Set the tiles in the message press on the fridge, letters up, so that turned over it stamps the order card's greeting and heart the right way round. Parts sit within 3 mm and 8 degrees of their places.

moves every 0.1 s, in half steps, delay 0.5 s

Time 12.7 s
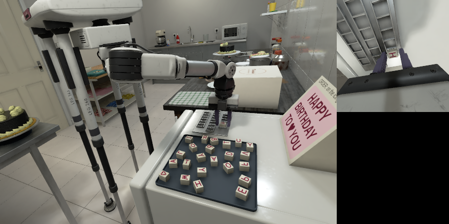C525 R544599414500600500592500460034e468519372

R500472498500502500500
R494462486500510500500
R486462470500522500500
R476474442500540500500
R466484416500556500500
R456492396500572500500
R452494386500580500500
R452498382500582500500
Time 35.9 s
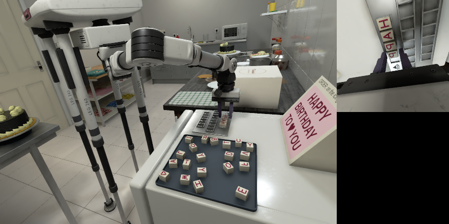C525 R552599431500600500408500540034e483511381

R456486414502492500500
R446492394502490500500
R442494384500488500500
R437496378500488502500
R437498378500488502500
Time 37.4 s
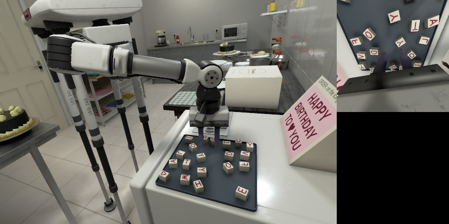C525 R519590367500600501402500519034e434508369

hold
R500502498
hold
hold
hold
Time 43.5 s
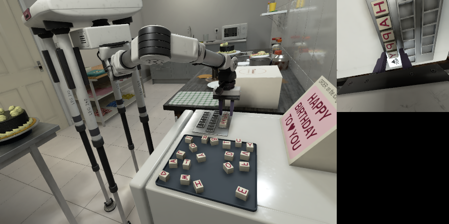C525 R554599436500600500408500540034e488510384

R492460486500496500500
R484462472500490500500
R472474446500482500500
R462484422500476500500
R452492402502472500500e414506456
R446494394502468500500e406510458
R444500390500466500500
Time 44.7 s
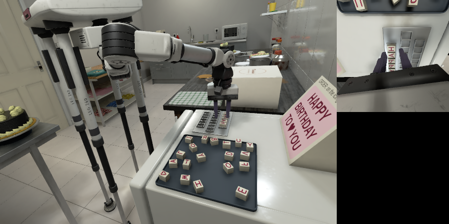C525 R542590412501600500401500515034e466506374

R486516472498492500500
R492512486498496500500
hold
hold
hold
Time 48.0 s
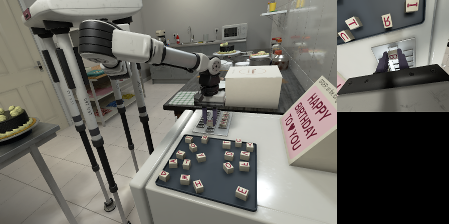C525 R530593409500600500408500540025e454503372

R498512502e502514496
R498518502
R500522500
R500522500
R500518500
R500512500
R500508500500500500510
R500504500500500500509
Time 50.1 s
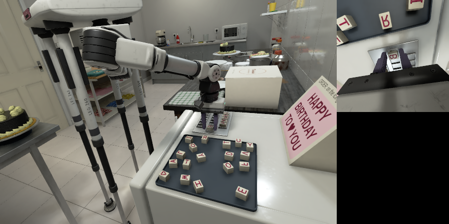C525 R530598410500600500408500540034e455507371

R474494482502404500500
R474496482500400500500
R474496484500400500500
R472498484500400500500
R472500482500398500500
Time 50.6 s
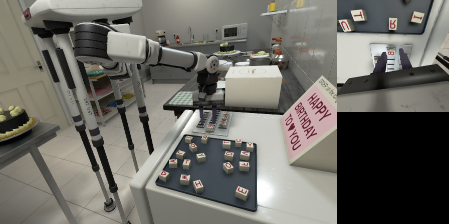C525 R527591408500600500400500508034e450504371

R472500482500398500500
R474500482502398502500
R474502482502400502500
R474504482502400500500
R472506482502400500500
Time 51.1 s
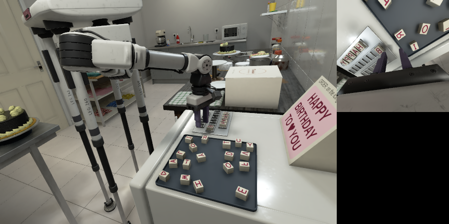C525 R520590404500600500430500428034e440508369

R472506484500400500500
R476508484500406500500
R478508486502418500500
R484512488502438500500
R488516492500456500500
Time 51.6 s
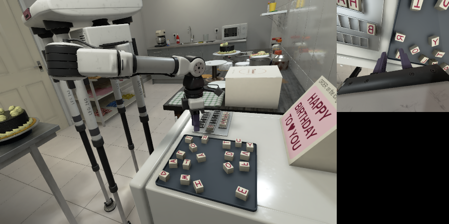C525 R513590399500600500514500401034e431512368

R494516496500474500500
R496512498500486500500
hold
R500502500
hold
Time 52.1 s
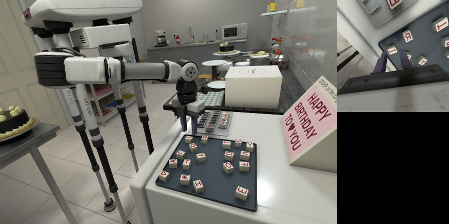C525 R507592395500600500578500438034e423516369

hold
hold
R500506502500502500500
R500514504500504500500
R500522504
R500524502
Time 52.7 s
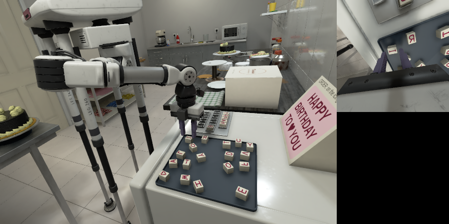C525 R506595395500600500586500449034e422518368

R500518500
R500508500500500500486
R500502500
hold
hold
R500498500
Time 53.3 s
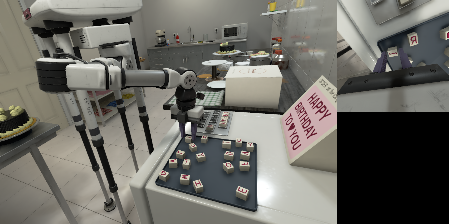C525 R506598395500600500585500447034e423520368

R500480500
R502460502500500500493
R514450512500498500504
R528454524500494500500
R554466544500490500500
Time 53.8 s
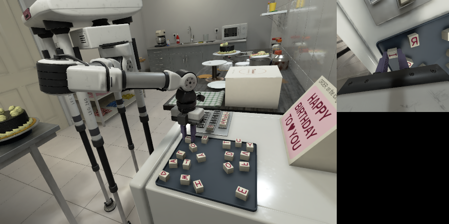C525 R507599395500600500585500447025e423520368

R576478560500488500500
R586496570500488500500
R582510570500486500500
R566518556500488500500
R546518538500492498500
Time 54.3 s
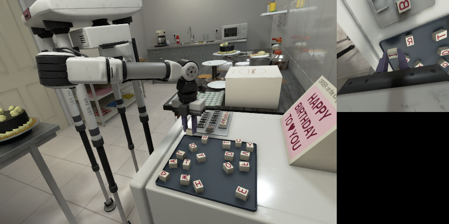C525 R509591398500600500586500449025e426516368

R526516522
R512512512
R506506504
hold
hold
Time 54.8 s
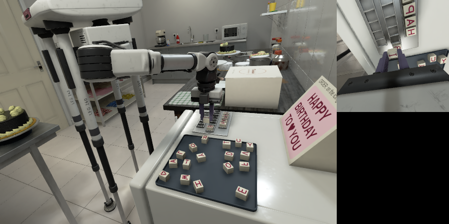C525 R529590413499600500591501459025e453516369

hold
hold
hold
hold
R500506500
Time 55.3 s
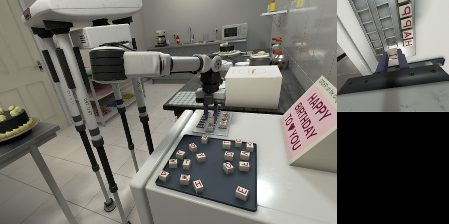C525 R533592416500600500592500460025e458517369

R500514500
R500520500
R500520498
R500520498
R500518500
R500514500
R500508500500500500510
R500504500500500500509
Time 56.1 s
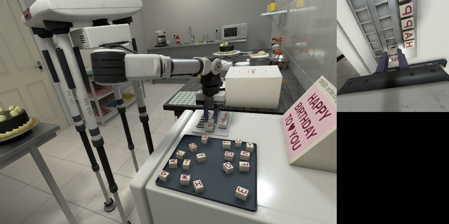C525 R533595416500600500592500460025e458519369

hold
hold
hold
hold
hold
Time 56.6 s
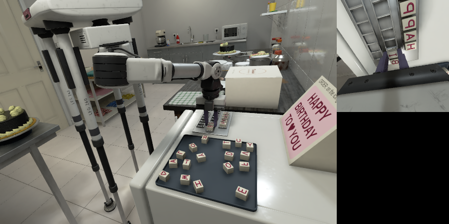C525 R533599416500600500592500460025e459521369

hold
R500486500
R500470498500498500500
R496460494500488500500
R494462486500474500500
R488472474500450502500
R482484464500430502500
R478492456502414500500
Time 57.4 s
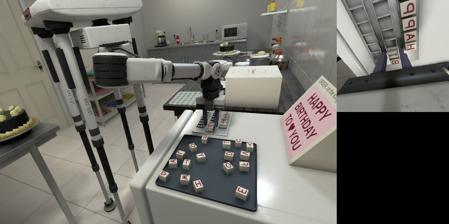C525 R533598416500600500592500460034e459520369

R476496450502406500500
R476500448502402500500
R476504448500402500500
R476508452500408500500
R478512458500418500500
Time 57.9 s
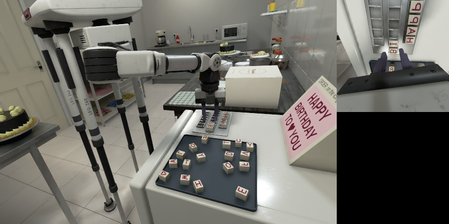C525 R530590411500600500600500492034e453517368

R484516468500438500500
R490518478500456500500
R494516488500474502500
R496512494500486502500
hold
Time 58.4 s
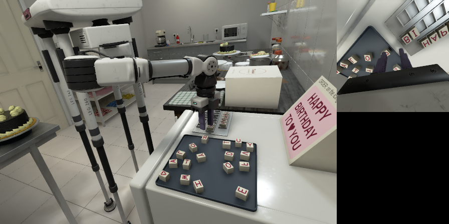C525 R524590398500600500572500569034e441521367

R500502498
hold
hold
hold
R500506498
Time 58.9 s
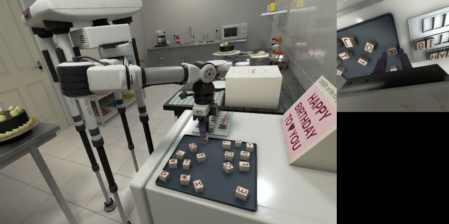C525 R521594393500600500543500590034e437523366

R502514496
R502522496
R500524498
R500518500
R500510500500500498486
hold
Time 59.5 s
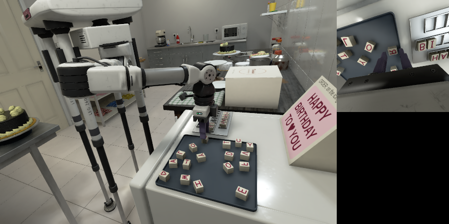C525 R521595393500600500542500591034e437524366

hold
hold
hold
hold
R500496500
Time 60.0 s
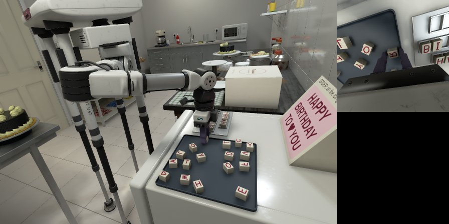C525 R521600392500600500542500591034e437526366

R500478500500500500493
R500460502500502500504
R504452510500512500500
R508456518500526502500
R516468534500548502500
R522478546500570500500e534488502
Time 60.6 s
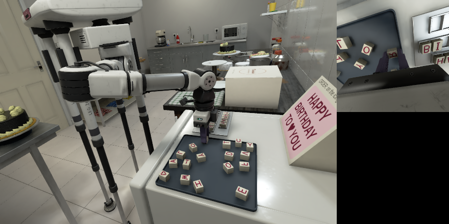C525 R521599392500600500542500591025e437526366

R528486558498586500500
R528492564500594500500
R530500566500598500500
R530504564498598498500
R528508560498592500500
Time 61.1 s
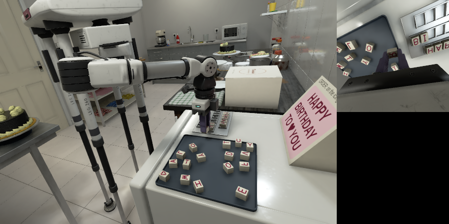C525 R523589396500600500559500581025e439520367

R524512554500582500500
R520516540500562500500
R514518528500544498500
R508516516500526498500
R502512508500514500500
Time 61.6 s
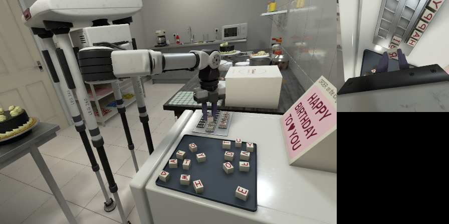C525 R530588412500600500599500512025e453516369

hold
hold
R500500500
hold
hold
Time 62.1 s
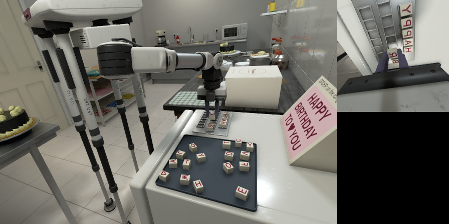C525 R535592421500600500593500462025e463516371

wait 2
R500506500
R500512500500502500500
R500520500
R500522498
R500522498
R500520500
R500514500
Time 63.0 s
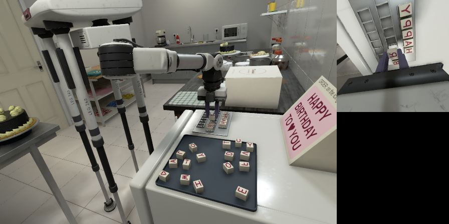C525 R535593422500600500592500460025e463516371

R500508500500500500510
R500502500500500500509
hold
hold
hold
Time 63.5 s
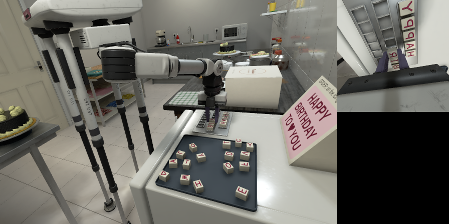C525 R535598422500600500591500459025e464519371

hold
hold
hold
R500486500e498498500
R500472498500498500500e492492498
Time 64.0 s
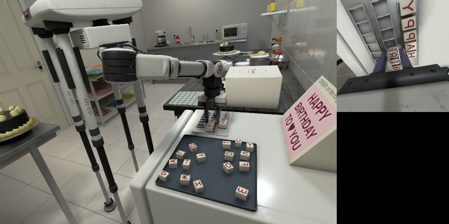C525 R535599422500600500591500459034e464519371

R492462488500490500500
R484462472500478500500
R470474446500458500500
R458486422500440500500
R446492404502426500500
R440494394502418500500
R438496390502416500500
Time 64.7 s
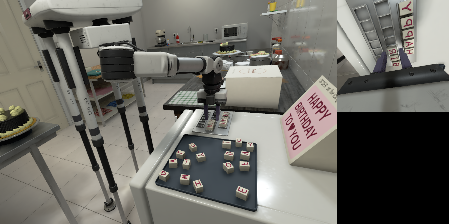C525 R535594421500600500592500462034e463517370

R440500390500414500500
R440502388500414500500
R440506390500414500500
R444508400500422500500
R450512412500430502500
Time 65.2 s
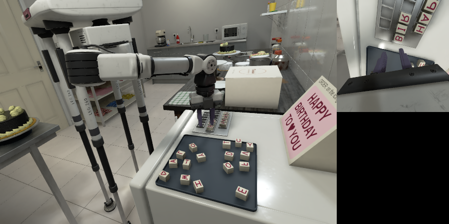C525 R521590398501600500597499522034e435518367

R462516432500446502500
R474518452500462500500
R486514472500478500500
R492510486498488500500
R498506496
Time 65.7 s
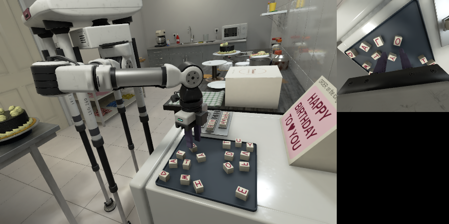C525 R508591373501600500563499578034e418521369

hold
hold
R500500500
hold
hold
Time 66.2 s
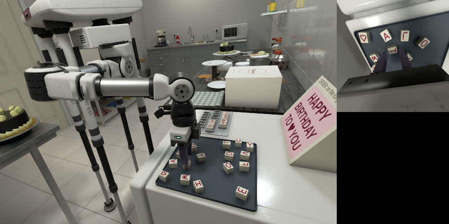C525 R501594361500600500535500594034e413524370

R500506500
R498514502
R498522502500498500500
R500524500
R500518500
R500510500500500500486
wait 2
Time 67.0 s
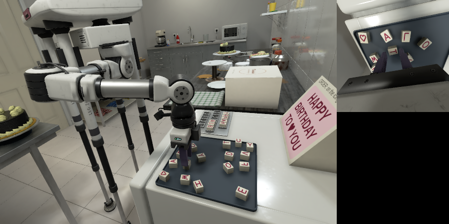C525 R501596361500600500535500594034e413525370

hold
hold
hold
R500496500500500500493
R500480500500500500504
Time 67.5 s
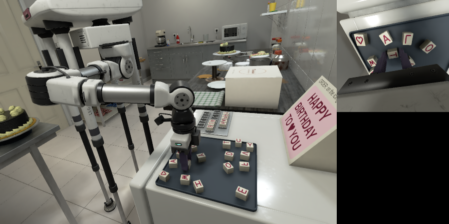C525 R501600361500600500534500594034e413527370

R502460502500502500500
R508452514500510500500
R518456532500522500500
R534468560500542500500
R546480586500560500500
R558488604500574500500
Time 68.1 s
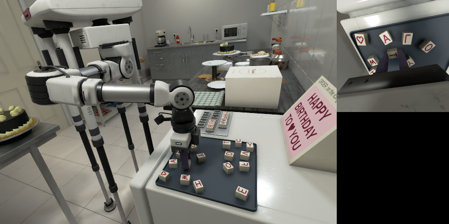C525 R501598361500600500534500594025e413526370

R564492614500582500500
R566496620500584500500
R566498622500586500500
R566502622500586500500e610490502
R564506618500586500500e614494510
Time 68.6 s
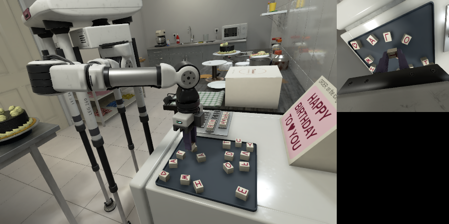C525 R507589373500600500559500581025e418520369

R560510610500578500500e610496516
R552512596498570498500e600496522
R540514574498554498500
R528516552500538498500
R518514530502522500500
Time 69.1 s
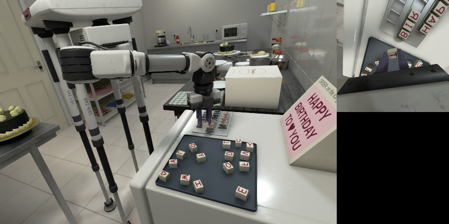C525 R524588403500600500598500519025e443515368

R510510514500512500500
R504506506
hold
hold
hold
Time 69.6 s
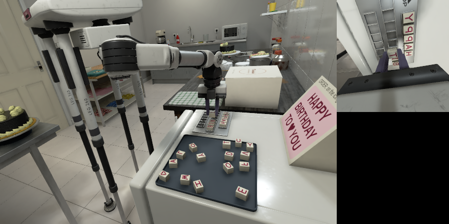C525 R536591425500600499594500465025e467514372

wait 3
R500506500
R500514500
R500520500
R500522500
R500520500
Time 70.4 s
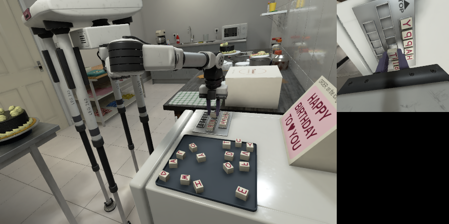C525 R538592427500600500592500460025e469515373

R500518500
R500512500
R500508500500500500510
R500504500500500500509
hold
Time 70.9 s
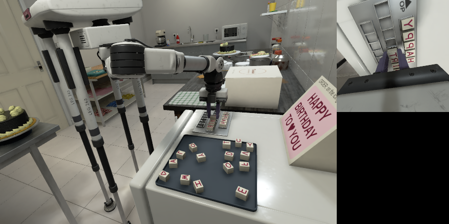C525 R538597428500600500592500460025e470517373

hold
hold
hold
hold
hold
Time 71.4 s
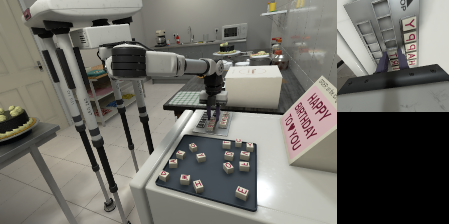C525 R538599427500600500592500460030e470518373

R500486500
R500470498500502500500
R496462486500506500500
R488464468500510500500
R480474440500516500500
R470486418502524500500
R464494398500532500500
R462494388500534500500
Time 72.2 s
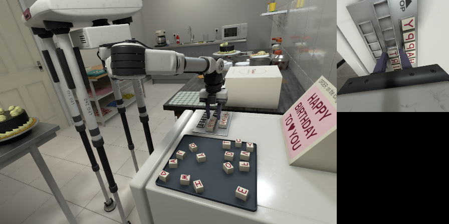C525 R538596427500600500591500460034e470517373

R460494384500536500500
R460496382500536500500
R460498382500536500500
R460500382500536500500
R458502384498536500500
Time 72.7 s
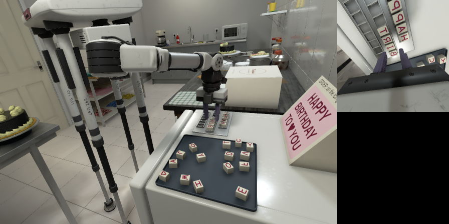C525 R532590411500600500583500444034e454513369

R458502384498534500500
R460504384500534500500
R462506386500534500500
R464508394498532500500
R468508406498530500500
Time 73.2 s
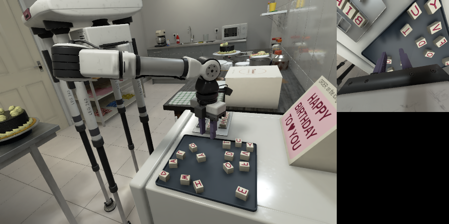C525 R521590380500600501561500421034e434513368

R474514428500522500500
R482516450500516500500
R490516470
R496510486498504502500
R500506496
